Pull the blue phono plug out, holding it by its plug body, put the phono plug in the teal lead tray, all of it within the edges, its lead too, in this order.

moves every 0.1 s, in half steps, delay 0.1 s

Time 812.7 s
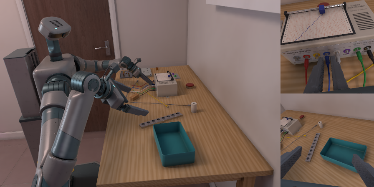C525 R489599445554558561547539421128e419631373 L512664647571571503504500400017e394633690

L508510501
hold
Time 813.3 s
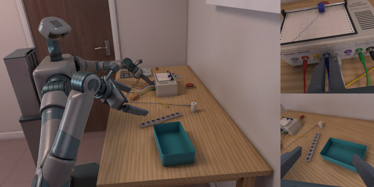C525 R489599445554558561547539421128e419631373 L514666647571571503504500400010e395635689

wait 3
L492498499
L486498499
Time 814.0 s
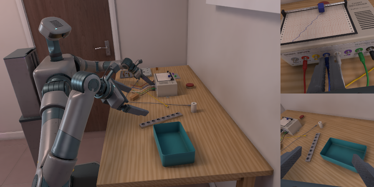C525 R490599445554558561547539421128e419631373 L514666647571571503504501400010e395635689

L462498498
L465498497
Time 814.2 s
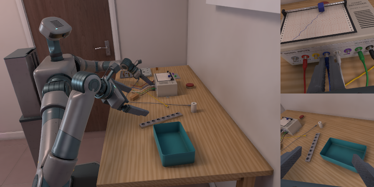C525 R490599445554558561547539421128e419631373 L512666647571570503504501400010e394634690

L478498500
hold
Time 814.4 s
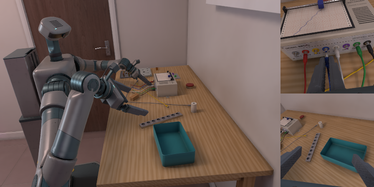C525 R489598445554558561547538421128e419631373 L509666647570571503504501400010e391632691

hold
hold
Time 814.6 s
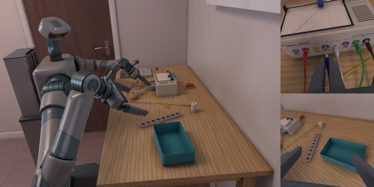C525 R489599445554558561547539421128e419631373 L508666647570571503504501400010e390632691

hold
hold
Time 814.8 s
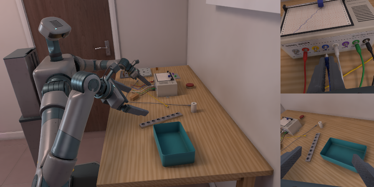C525 R489599445554558561547539421128e419631373 L508666647570571503504501400010e390632691

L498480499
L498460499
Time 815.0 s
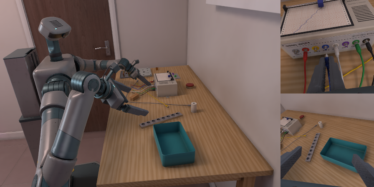C525 R489599445554558561547539421128e419631373 L508666647570571503504501400010e390632691

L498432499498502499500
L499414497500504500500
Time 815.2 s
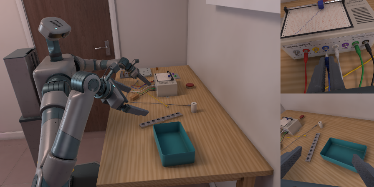C525 R489599445554558561547538421128e419631373 L508664647570571503504501400010e391631691

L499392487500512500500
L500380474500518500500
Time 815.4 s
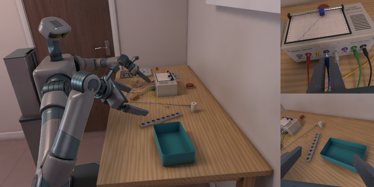C525 R489599445554558561547539421128e419631373 L508657647571571502503500400011e392629692

L502374458500528500500
L502378441500532500500
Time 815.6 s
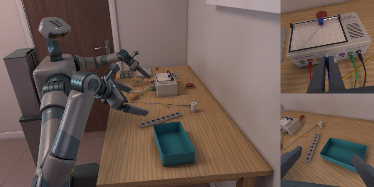C525 R489599445554558561547538421128e419631373 L508648645570571499499501400010e394625693

L504388420501536503500
L505404401501536503500
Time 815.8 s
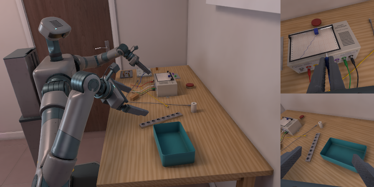C525 R489599445554558561547538421128e419631373 L508637641570571493490501401010e399623692

L507426384501534503500e605490469
L510446373500532500500
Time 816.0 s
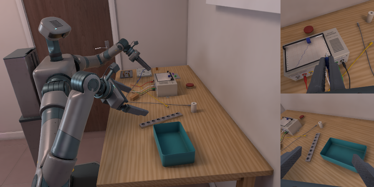C525 R489599445554558561547538421128e419631373 L509628633568572486479501402010e407622691

L509462366500528500500
L508472361500526500500
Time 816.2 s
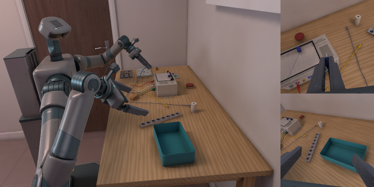C525 R490599445554558561547538421128e419630373 L510623623566572480470501405010e416621688

L508480361500524500500
L508482361500524500500
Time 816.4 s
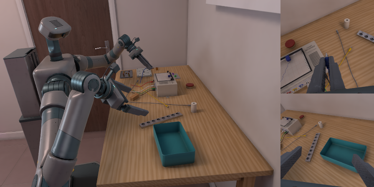C525 R489599445554558561547538421128e419631373 L511621611565572475463501407010e426621683

L510486362500524500500
L507486363500524500500
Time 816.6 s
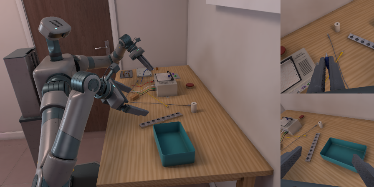C525 R490599445554558561547538421128e419631373 L512619599562572471456501410010e435621677

L507486363499524502500
L507486363500524500500
